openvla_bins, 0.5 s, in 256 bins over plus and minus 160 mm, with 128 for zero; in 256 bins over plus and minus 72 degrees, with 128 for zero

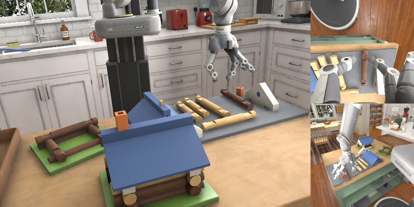R 279 -116 1099, 8 93 37, 97 -16 20, 34, tips 0 -30 176, 30 123 158, 0 28 178, -30 125 157. Base. Camera 410, -7 -93 -36

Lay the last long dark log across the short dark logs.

136 144 138 129 126 127 57 128 128 128 128 128 128 128 128 128 128 128 128 128 128 128
